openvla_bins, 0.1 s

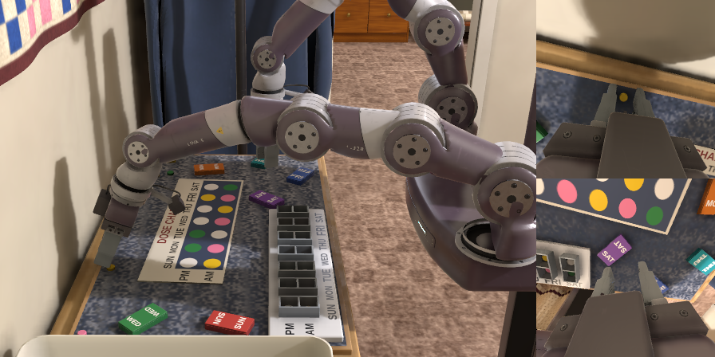R -2 -46 1453, -1 90 43, -36 -40 84, 41. L -291 134 1215, -40 84 38, -5 -43 90, 30. Base. Camera 1466, 0 -90 -43

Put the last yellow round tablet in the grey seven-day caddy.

128 128 128 128 128 128 110 128 131 129 127 128 128 80 128 128 128
